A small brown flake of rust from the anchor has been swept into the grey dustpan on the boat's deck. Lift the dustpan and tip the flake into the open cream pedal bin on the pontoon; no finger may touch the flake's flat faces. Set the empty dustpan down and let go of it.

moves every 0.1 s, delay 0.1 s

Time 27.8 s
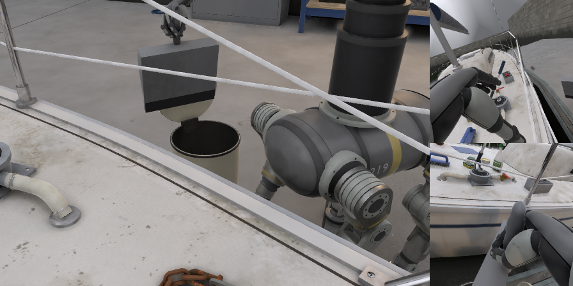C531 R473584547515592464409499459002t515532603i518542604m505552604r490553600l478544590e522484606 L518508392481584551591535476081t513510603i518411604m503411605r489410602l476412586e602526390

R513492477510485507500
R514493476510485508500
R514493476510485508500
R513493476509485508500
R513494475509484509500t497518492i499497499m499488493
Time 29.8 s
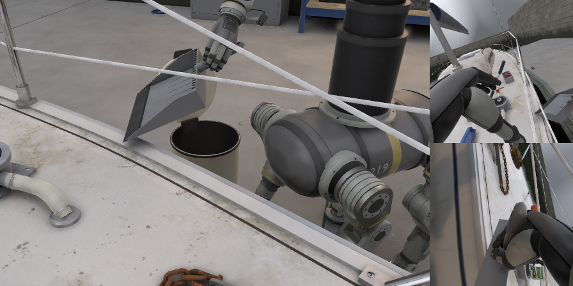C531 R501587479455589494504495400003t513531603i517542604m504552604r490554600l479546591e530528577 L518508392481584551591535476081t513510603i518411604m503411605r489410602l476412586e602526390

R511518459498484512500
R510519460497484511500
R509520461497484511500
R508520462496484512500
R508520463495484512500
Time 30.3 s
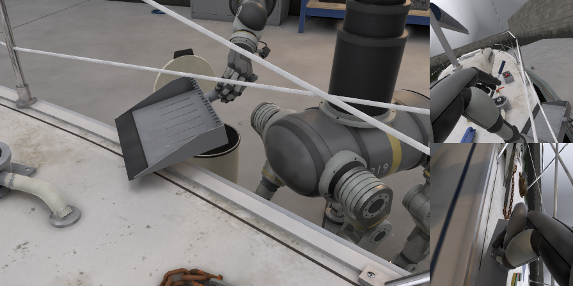C531 R505597457442578475534496406003t513531603i517542604m504552604r490554601l479546592e529537560 L518508392481584551591535476081t513510603i518411604m503411605r489410602l476412586e602526390

R507521464495484511500m500488494l505501499
R506521464495484510500
R504520464494483509500
R502519466494483508500
R496516471495483506500
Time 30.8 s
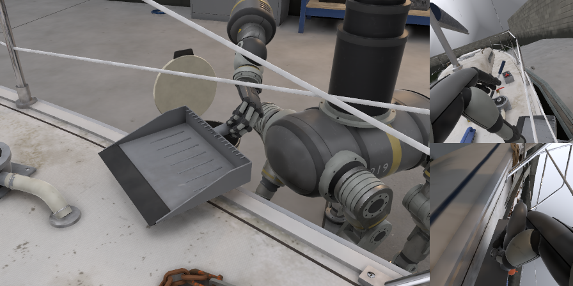C531 R508608437440563450561496421003t513531603i517542604m503552604r490554601l479546591e525540540 L518508392481584551591535476081t513510603i518411604m503411605r489410602l476412586e602526390

R491513477496483504500
R485509483498487502500l504500500
R484507488499491500500
R486505490500495500500
R490506491
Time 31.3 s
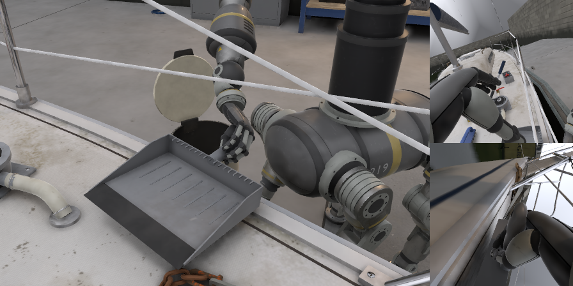C531 R502614426452559435578496438003t513531603i517542604m503552604r490554601l479546591e515536524 L518508392481584551591535476081t513510603i518411604m503411605r489410602l476412586e602526390

R494507492
R495507493499500501500t498519492r500496499l503500500
R496507495
R497508496
R498508498
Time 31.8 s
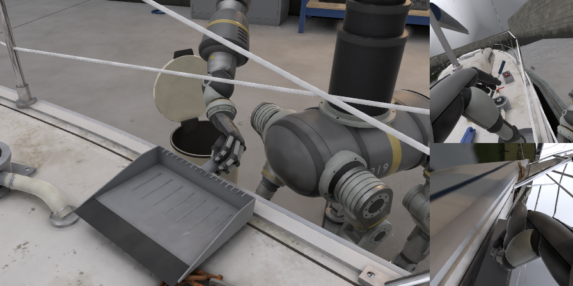C531 R499618422452559435579496439003t513531603i517542604m503552604r490554601l479545591e518535514 L518508392481584551591535476081t513510603i518411604m503411605r489410602l476412586e602526390

R500508498
R500507499l503500500
R500505500
R499503500
hold
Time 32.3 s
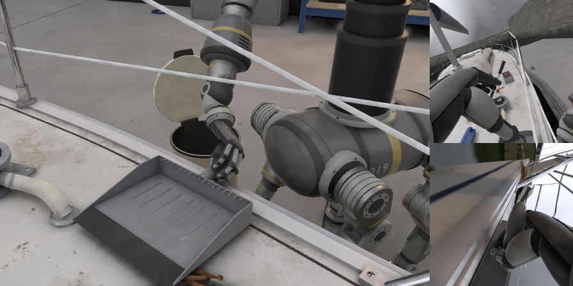C531 R499622422452558434579496439003t514531603i517542604m503552604r490553600l478544591e521535508 L518508392481584551591535476081t513510603i518411604m503411605r489410602l476412586e602526390

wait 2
R500500500500500500500t497514495m500491496l501501500
R500499500t499505499i500499500m500497499r500499500l501500500
Rt500499500i500501500m501500500r500501500l500501500
R501498501m501501500
Ri500501500m500501500r500501500l500501500
